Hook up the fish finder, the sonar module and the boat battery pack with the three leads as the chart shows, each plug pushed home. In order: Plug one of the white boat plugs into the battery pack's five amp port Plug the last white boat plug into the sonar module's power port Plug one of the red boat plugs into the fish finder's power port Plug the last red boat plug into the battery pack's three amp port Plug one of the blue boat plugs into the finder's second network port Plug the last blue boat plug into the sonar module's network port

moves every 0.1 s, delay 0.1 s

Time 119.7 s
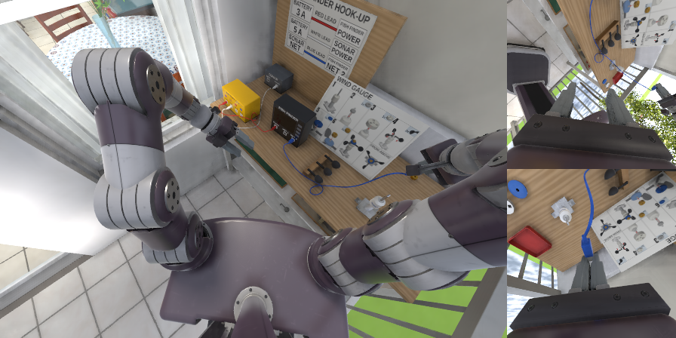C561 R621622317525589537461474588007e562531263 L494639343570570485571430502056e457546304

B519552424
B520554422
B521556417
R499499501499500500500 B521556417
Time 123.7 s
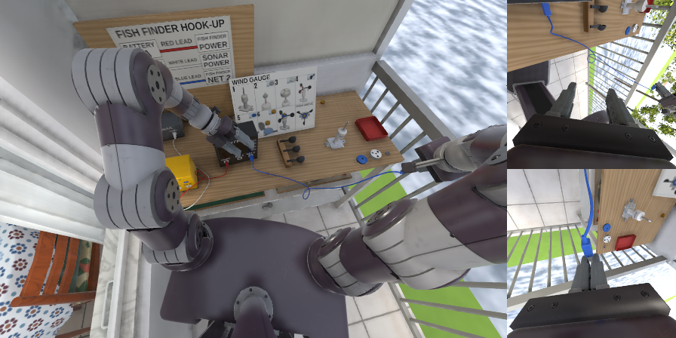C561 R617624320521591536459474588007e561531263 L495639343570570485571430502056e456546306

R457515526498491511500
R451516528498491512500
R447516526499491512500
R446515523499492512500
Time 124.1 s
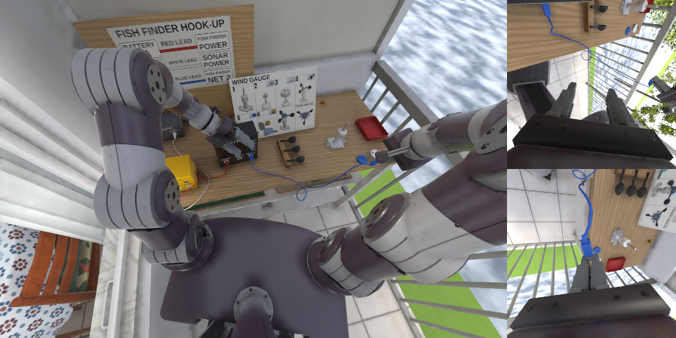C561 R598630331503594534453471584007e563532268 L495639343570570485571430502056e456546306

R445514520499493512500
R443514516499493511500
R442512512499494510500
R442511510499495509500
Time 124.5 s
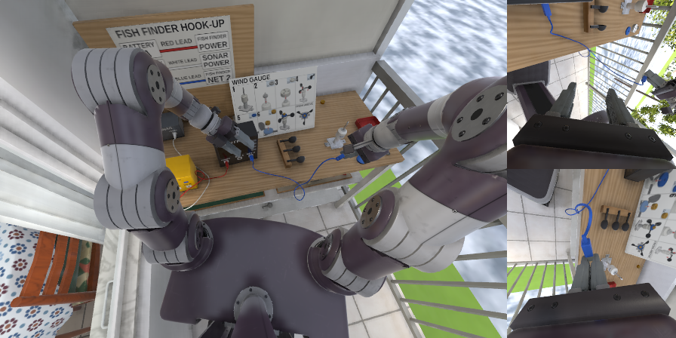C561 R575637339486594531450466580007e562534276 L495639343570570485571430502056e456546306

R442511507500496509500
R441510505500496509500
R441509502499497509500
R440508501499497509500
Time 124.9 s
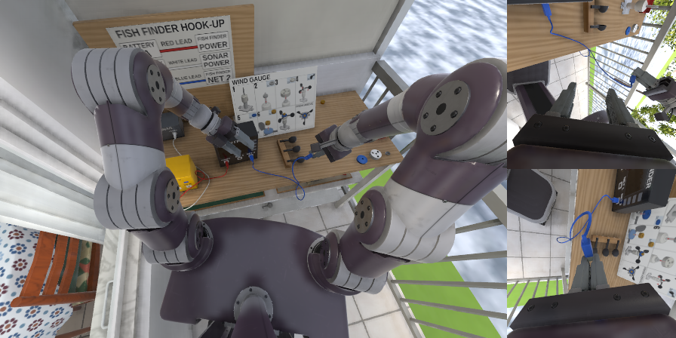C561 R550642342474592528449462577007e558535281 L495639343570570485571430502056e456546306

R440508500499497509500
R441507498499498509500
R443506497499498508500
R447505497499498507500
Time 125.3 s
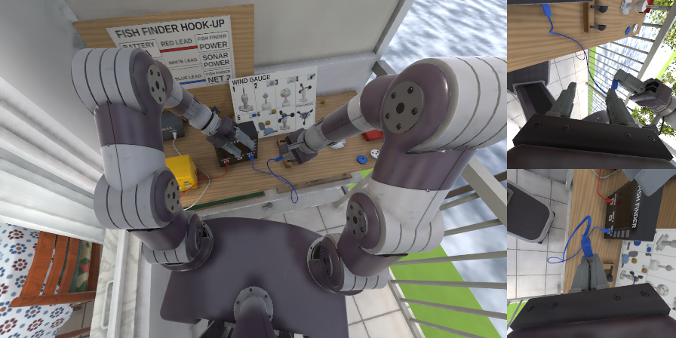C561 R525646342463590524451459577007e551538287 L495639343570570485571430502056e456546306

R454504497499499507500
R463502497499500506500
R475501498499500504500
R485500498
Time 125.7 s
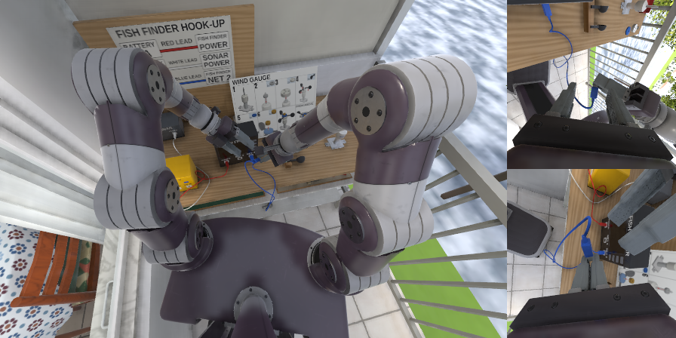C561 R507648341456587522453457577007e543540291 L495639343570570485571429502056e457546306

R493499498500499502500
R498499499
hold
hold
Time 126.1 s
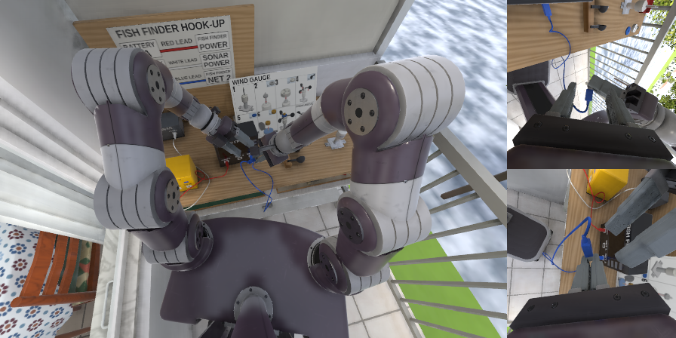C561 R504649340454586521454456577007e542541291 L495639343570570485571429502056e456546306

hold
hold
hold
R501499499
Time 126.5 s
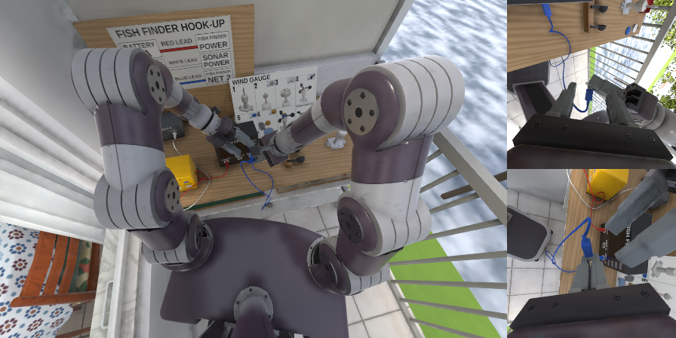C561 R504649340454586521454456577007e542541291 L495639343570570485571429502056e456546306

hold
hold
hold
hold
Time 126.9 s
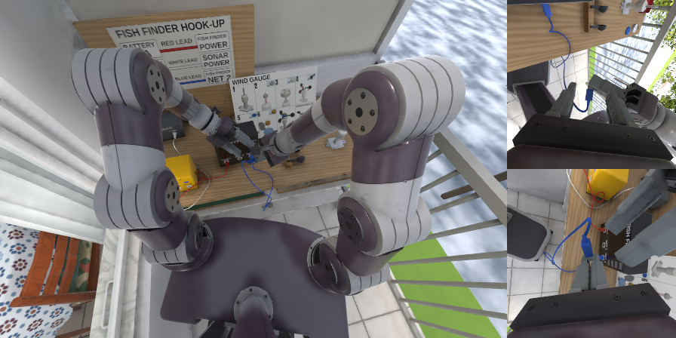C561 R504649341454586521454456577007e542541291 L495639343570570485571429502056e456546306

hold
hold
hold
hold
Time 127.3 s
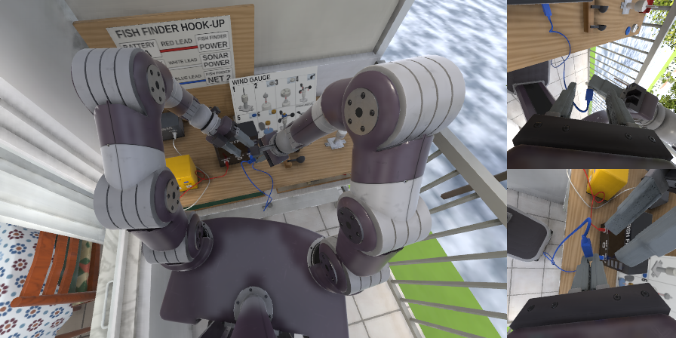C561 R504649341454586521454456577007e542541291 L495639343570570485571429502056e456546306

L501499498500500500472
L502501496
L503502492500500501500
L505504488501500502500
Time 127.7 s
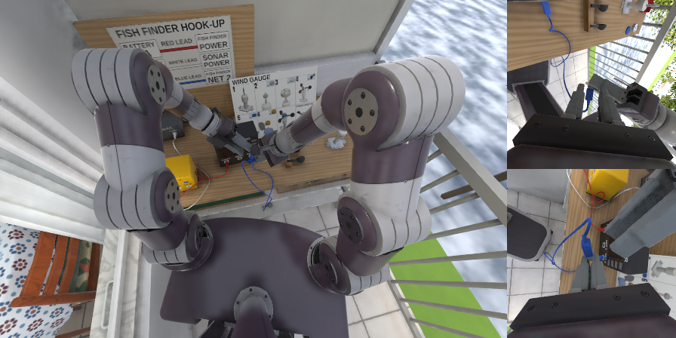C561 R504649341454586521454456577007e542541291 L495639342570570485571430502028e457546305

L507505485501500502500
L508506484
L507506486
L505504490
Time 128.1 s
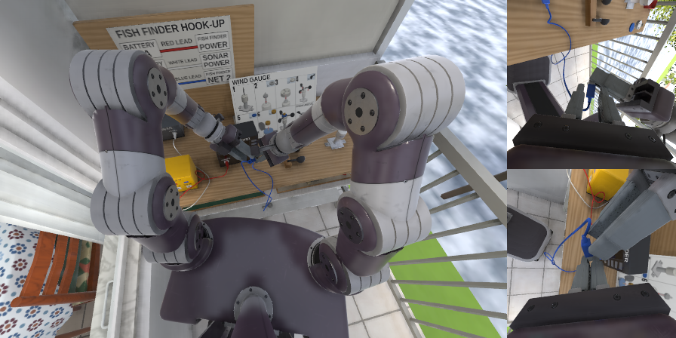C561 R504649341454586521454456577007e542541292 L498642336568572486572431502028e458545303

L503502493
L502501496
hold
hold
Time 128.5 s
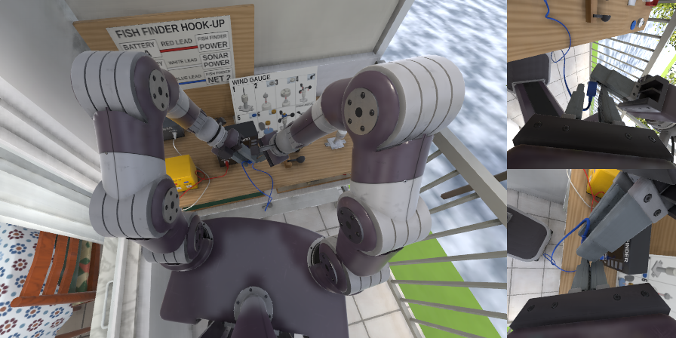C561 R504649341454586521454456577007e542541292 L499643334568572486572431502028e459545302

L500499498500500500472
hold
L501499499
hold
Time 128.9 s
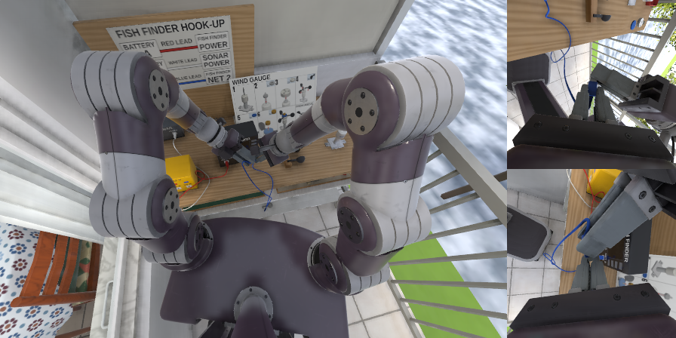C561 R504649341454586521454456577007e542541292 L499643334568571486572431502015e459545302

hold
hold
R500499498500500500517
hold
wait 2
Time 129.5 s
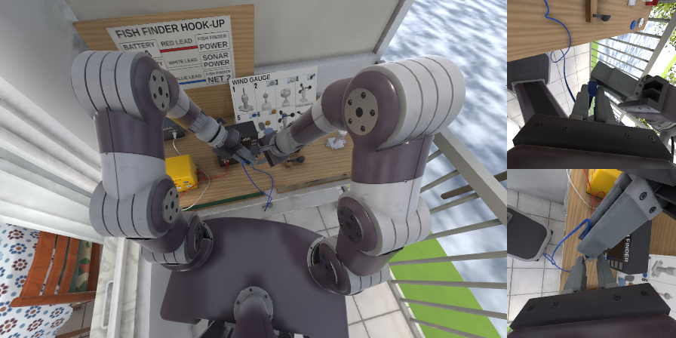C561 R504649340454586521454456577024e542541291 L499643334568571486572431502015e459545302

hold
R503498499
R506495499
R512489500 L500499498
R519484501 L499499498
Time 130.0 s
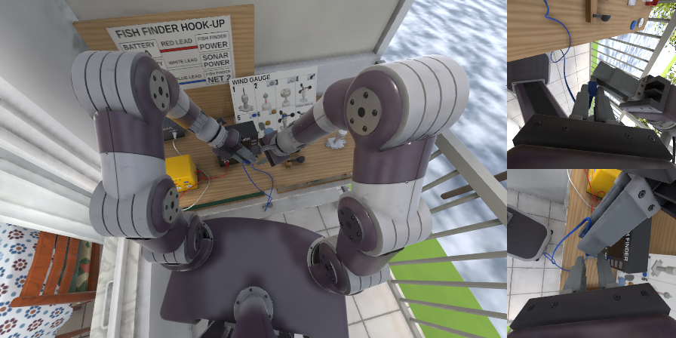C561 R505648341454586521454456577024e543540291 L499643334568571486572431502015e459545302

R521483502 L494499499502499501500
R519485502 L486500502504498501500
R513489501 L472503509508496502500
R507494500 L458506516512493503500
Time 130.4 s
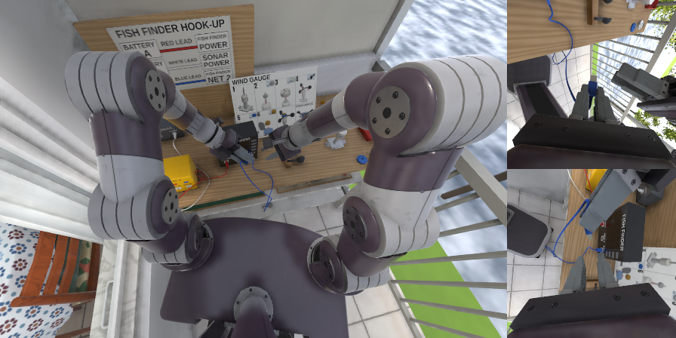C561 R513641342454586521454456577024e547537287 L496643334568572489573431501015e457545301

R502498500 L447510522515491505500
L440513527518490506500
L437515530519489507500
L435515532519489509500
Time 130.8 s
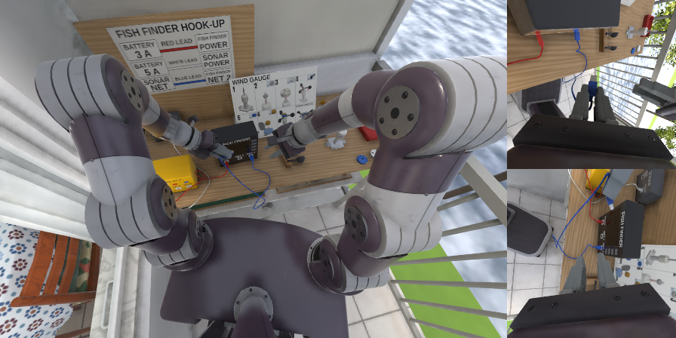C561 R515640342454586521454456577024e548537286 L475647343565575512576435495015e449546299

L437516532518489510500
L439517532518489510500
L441520533516489511500
L445523533512489512500
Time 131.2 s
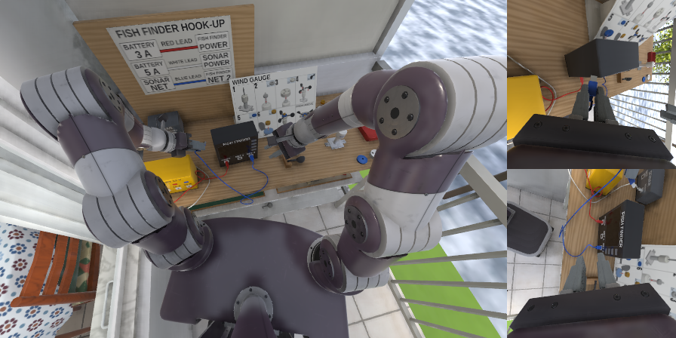C561 R515640342454586521454456577024e548537286 L448654357551575542584447492015e437552301

L449525534509489513500
L452525533506489514500
L453525532504489514500
L453526532503489514500
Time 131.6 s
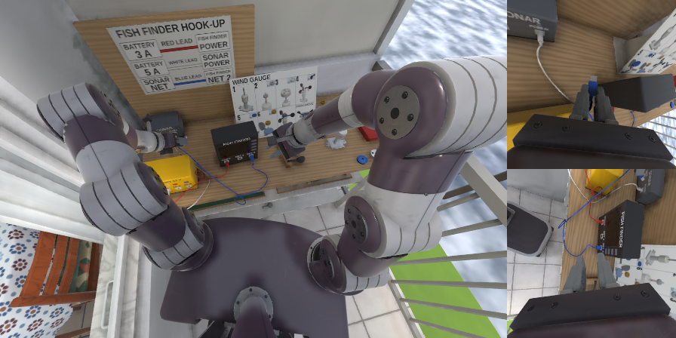C561 R515640342454586521454456577024e549537286 L426665371531576558593463499015e430563307

L453527530503489515500
L453527527503489515500
L454528523502490515500
L456530517502491514500
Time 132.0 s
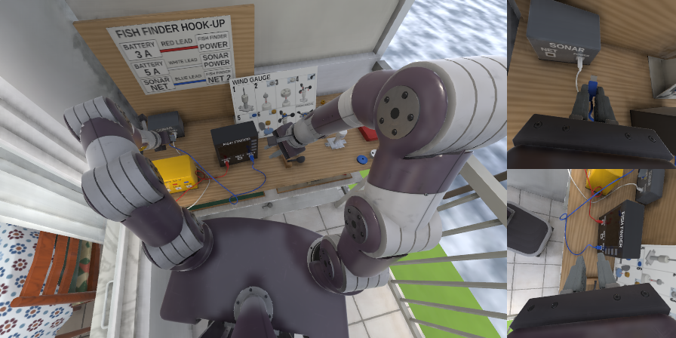C561 R515640342454586521454456577024e548537285 L405678384507577563598482512015e425577314

L462528510502492512500
L470524504502494509500
L478519500502496506500
L486513498502497504500
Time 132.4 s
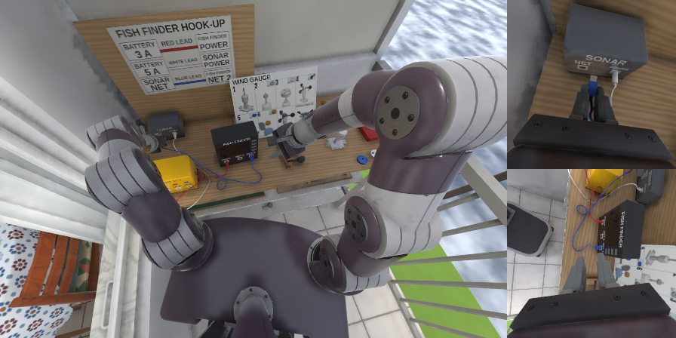C561 R515640342454586521454456577024e549537285 L389691389488576564598497522015e422592317

L493506498
L498501499501499501500
hold
hold
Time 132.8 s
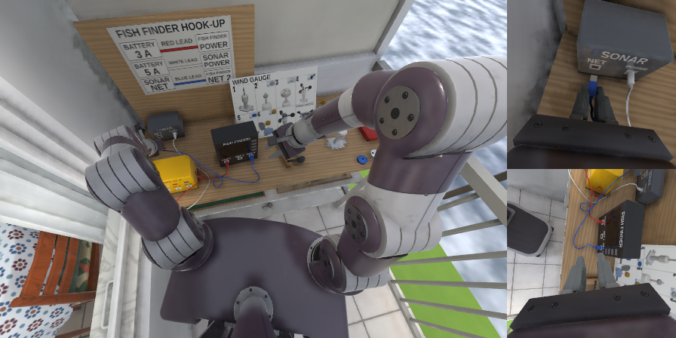C561 R515640342454586521454456577024e549537285 L385695389484574565597500524015e421598316

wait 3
L502499500
hold
L502498499
hold
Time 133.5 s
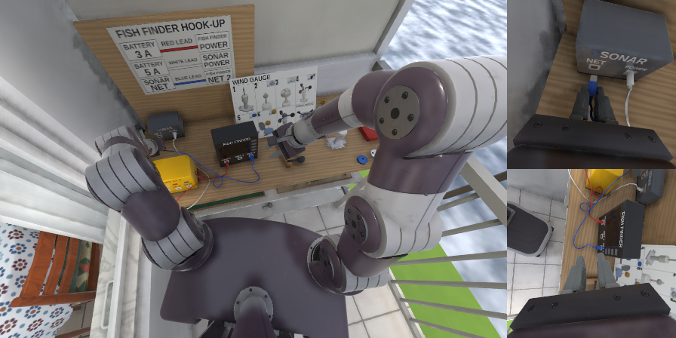C561 R515640342454586521454456577024e549537286 L385695389484574565597500524015e421598316

hold
hold
L500499501
L500499503
L499499504
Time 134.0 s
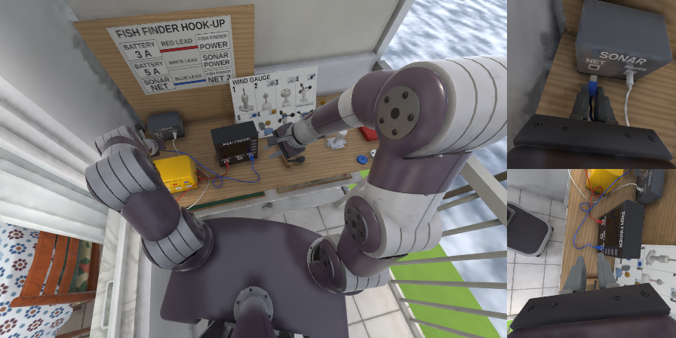C561 R515640342454586521454456577024e549537286 L385694389484574565597500524015e421598316

L499498504500499500500
L499499504
L499498505
L499499504499500500500
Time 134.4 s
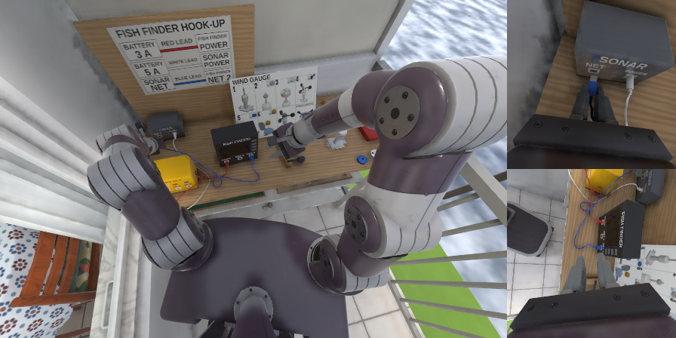C561 R515640342454586521454456577024e549537285 L384695392483575564597500525015e421599318

L499498504
L499498504
L499499504
L499498505
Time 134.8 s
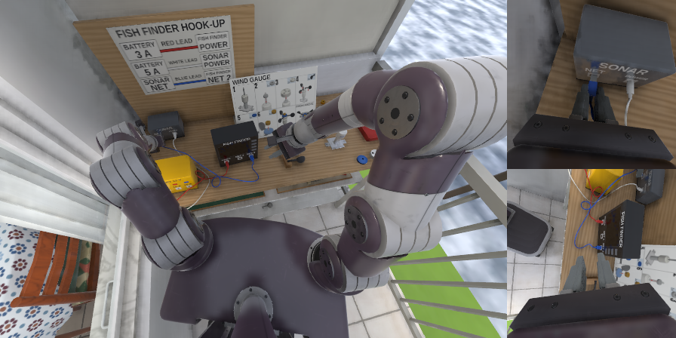C561 R515640342454586521454456577024e549537285 L384695394483575564597500525015e420599320

L499498505
L500497506
L499497507
L499497507
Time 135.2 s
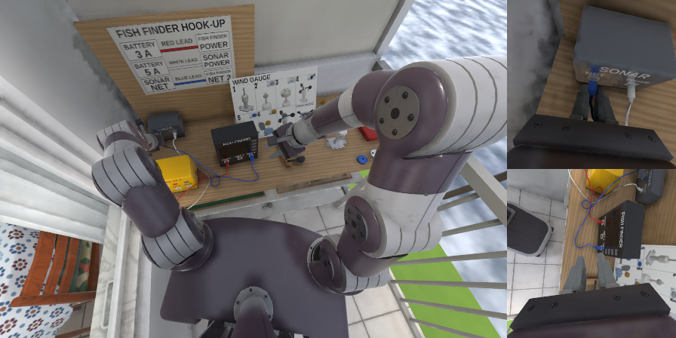C561 R515640342454586521454456577024e549537286 L383695396483576563597500526015e420599321

L499497508
L499497509
L499497509
L500497508
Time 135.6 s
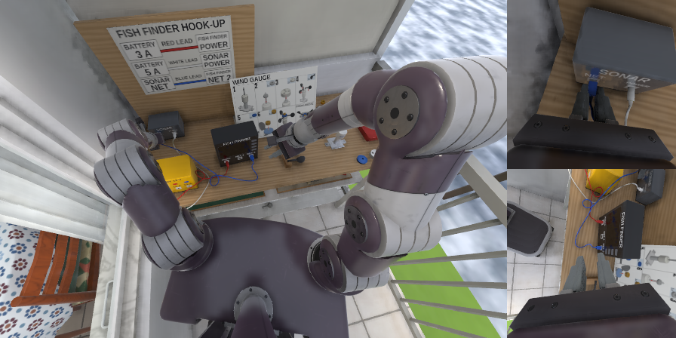C561 R515640342454586521454456577024e549537286 L382695398483576563597500526015e419599323

hold
hold
hold
L501497506
L501497508
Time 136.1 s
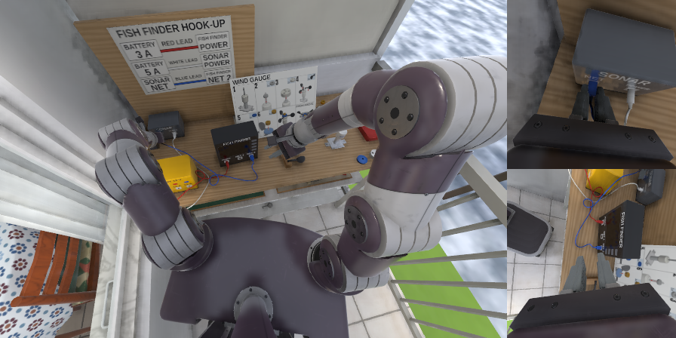C561 R515640342454586521454456577024e549537286 L382695398483576563597500526015e419600324

L500498510
L499498512
hold
L500501501500500500500
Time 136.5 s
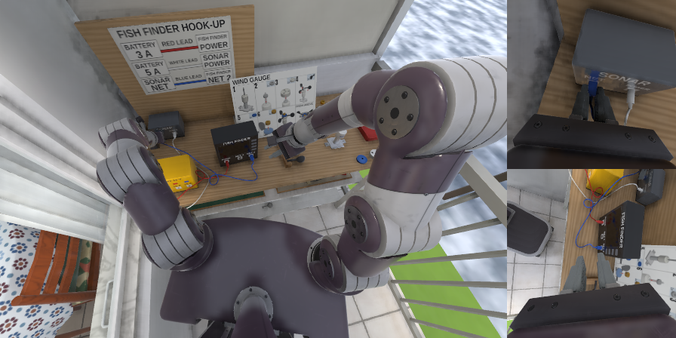C561 R515640343454586522454456577024e548537287 L382695400483576562597500526015e418600326

hold
L501501502
hold
hold
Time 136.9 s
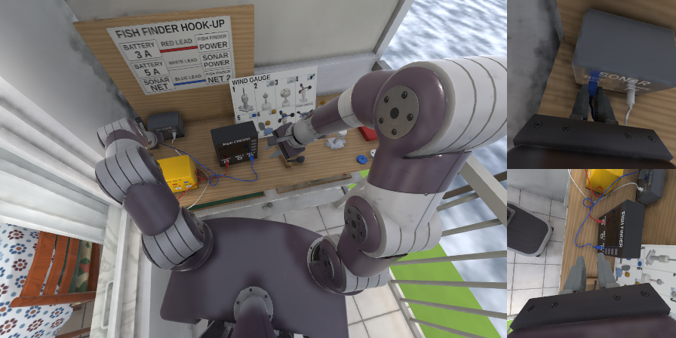C561 R515640342454586521454456577024e548537286 L382695398483576562597500526015e418600324

hold
L500500500
hold
hold
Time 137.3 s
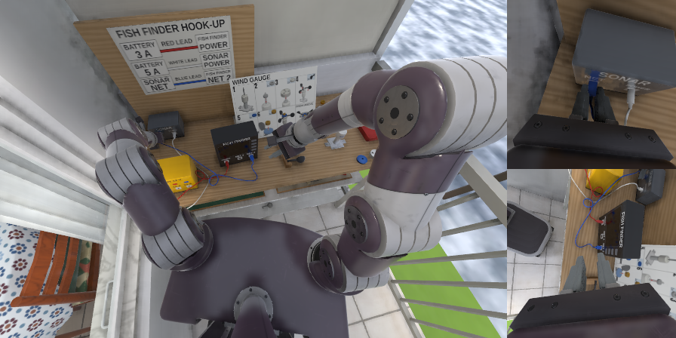C561 R515640342454586521454456577024e548537286 L382695398483576562597500526015e418599324

hold
L500499499500500500500
hold
hold
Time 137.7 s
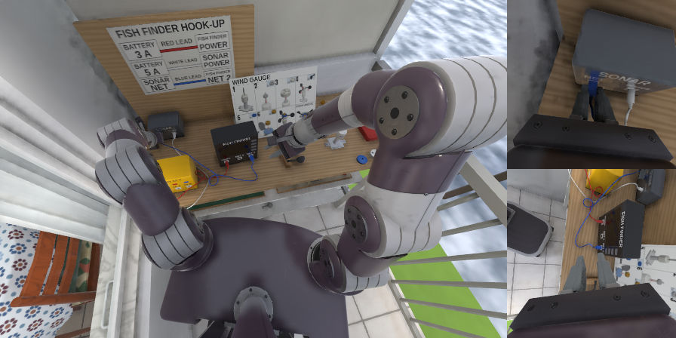C561 R515640342454586521454456577024e548537286 L382695398484576563597500525015e418599324

hold
L501498499500500500500
hold
hold
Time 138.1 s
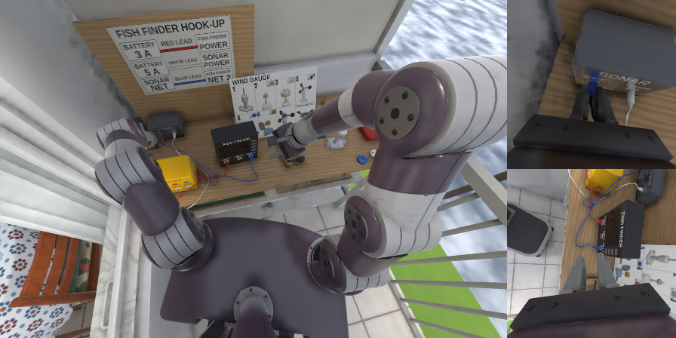C561 R515640342454586521454456577024e548537285 L382695398484576563597500525015e418599323

hold
L501498499500500500514
L500498499500500500513
hold
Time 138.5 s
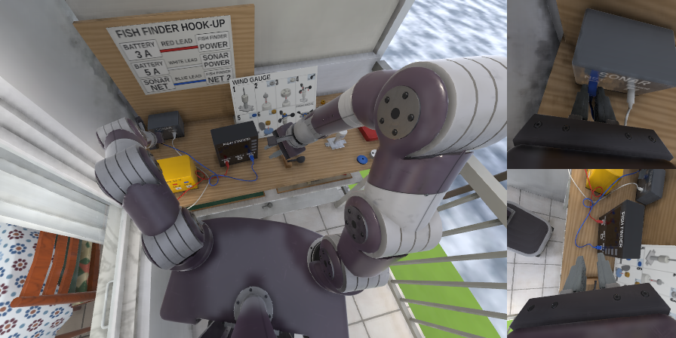C561 R515640342454586521454456577024e549537285 L382695398484576563597500525028e418599323

L501499499
hold
L501497499
L502495498500499501500
L503489493
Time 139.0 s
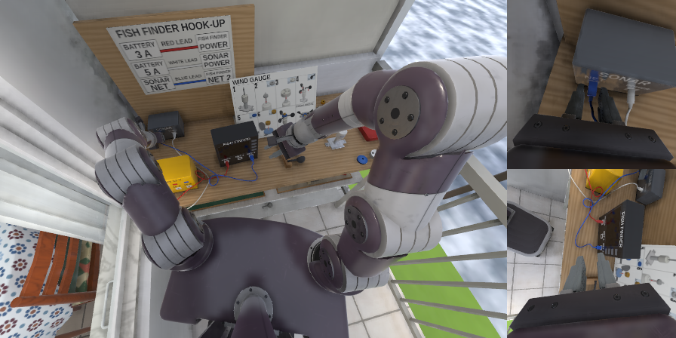C561 R515640342454586521454456577024e549537285 L382695398484576562597500525028e418599323

L504483488500500500512
L504474484
L504468481499500499500
L505462481
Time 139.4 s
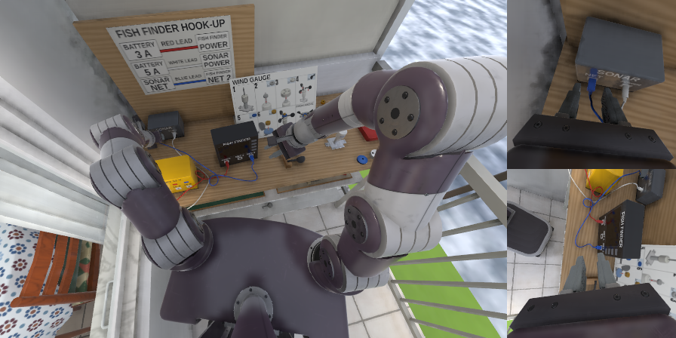C561 R515640342454586521454456577024e549537285 L383688394483576562597500526040e420592320

L505458483
L504461488
L503466494500500500500
L502475497
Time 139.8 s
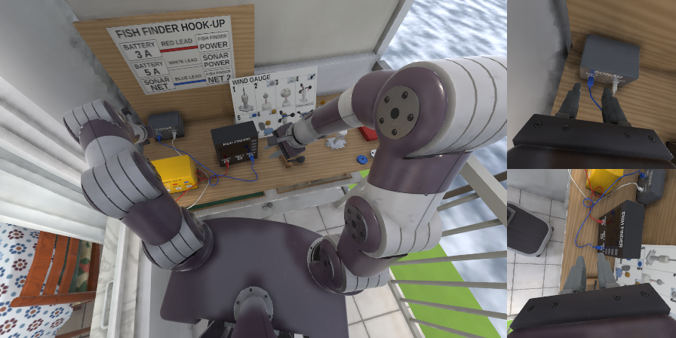C561 R515640342454586521454456577024e548537286 L385671388483577562597500526040e423576314

L502484498
L501492499
L501496499
hold
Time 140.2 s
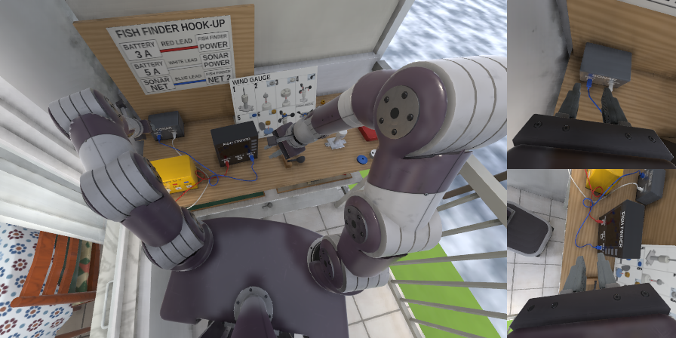C561 R515640342454586521454456577024e549537286 L385664387483577562597500526040e424569313

hold
hold
hold
hold
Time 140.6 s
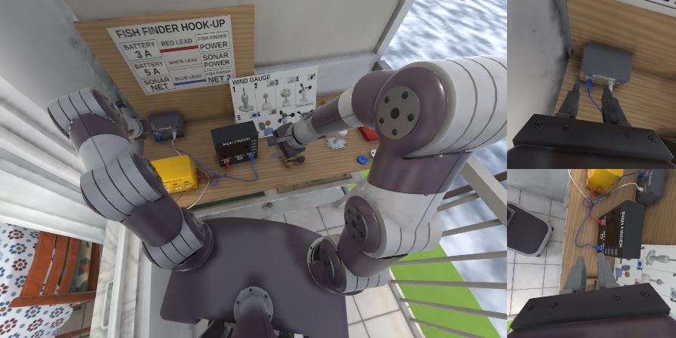C561 R515640342454586521454456577024e549537286 L385664387483577562597500526040e424569313

hold
hold
hold
hold
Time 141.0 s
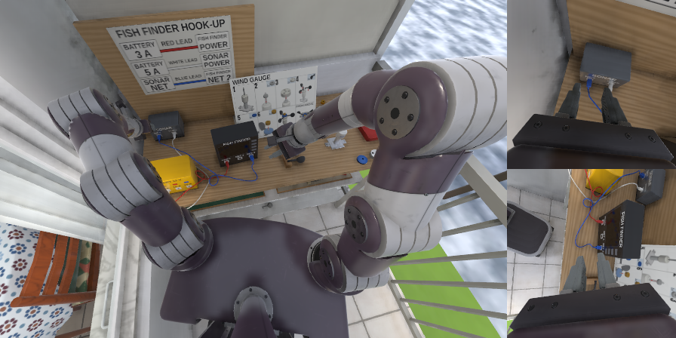C561 R515640342454586521454456577024e549537286 L385664387483577562597500526040e424569313

done
